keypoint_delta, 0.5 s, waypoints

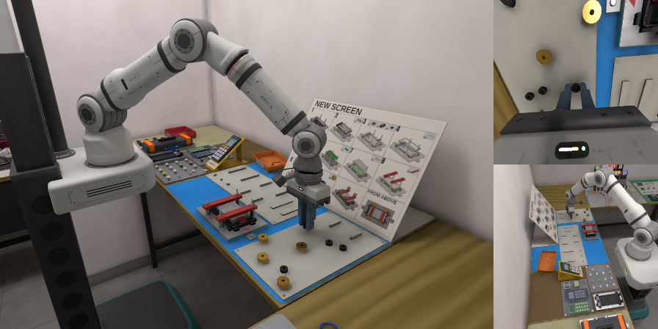R 143 452 723, 0 100 0, -55 0 84, 17. Base. Camera 1305, -1 37 93, 100 3 0

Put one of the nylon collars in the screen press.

R321425557497500505502500497 B500500500
